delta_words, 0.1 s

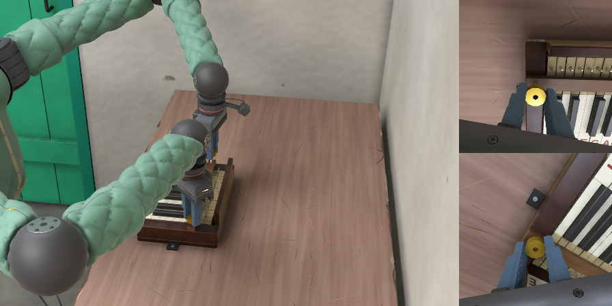R -80 948 1241, 1 100 0, -59 0 81, 24. L -41 933 1502, 0 100 0, -34 0 -94, 24. Base. Camera 1024, 0 53 85, 100 -1 0

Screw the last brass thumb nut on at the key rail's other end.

R near 1 close 8 L left 1 down 2 away 1 tipaway 0 close 10 B500500500
